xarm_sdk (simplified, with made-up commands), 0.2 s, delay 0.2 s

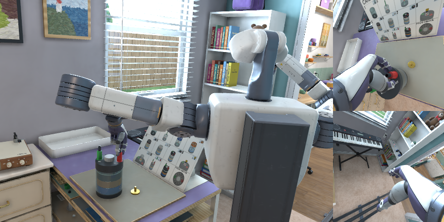R 606 -179 490, 0 0 -100, 100 0 0, 96, tips 15 -12 123, 21 106 124, 4 106 125, -13 107 122, -28 104 102. L 323 483 216, -26 3 -97, -96 12 26, 33, tips 15 -23 124, 24 -71 125, 6 -71 125, -10 -40 66, -22 -39 59. Camera -760 261 710, 97 2 -26, 4 -100 7
right.set_servo_cartesian([605.7, -178.6, 490.4, -180.0, 0.0, 90.0])
right.set_gripper_position(850)
right.move_thumb(14.9, -12.0, 123.1)
right.move_index(21.1, 105.6, 124.2)
right.move_middle(3.9, 106.3, 125.3)
right.move_ring(-12.5, 106.7, 121.6)
right.move_little(-28.1, 104.4, 102.2)
left.set_servo_cartesian([323.2, 482.7, 216.1, 165.0, 0.0, -96.9])
left.set_gripper_position(289)
left.move_thumb(15.1, -22.9, 124.3)
left.move_index(23.6, -70.5, 124.9)
left.move_middle(6.3, -70.7, 125.2)
left.move_ring(-9.7, -39.9, 65.9)
left.move_little(-21.6, -39.3, 59.4)

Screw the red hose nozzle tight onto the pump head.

right.set_servo_cartesian([605.8, -178.6, 490.3, -180.0, 0.0, 89.9])
left.set_servo_cartesian([323.6, 482.8, 212.5, 165.2, -0.1, -86.3])
left.set_gripper_position(166)
left.move_thumb(15.2, -30.8, 124.3)
left.move_index(23.6, -65.1, 124.9)
left.move_middle(6.3, -61.7, 125.3)
left.move_ring(-9.8, -39.9, 66.1)
left.move_little(-21.5, -39.3, 59.0)
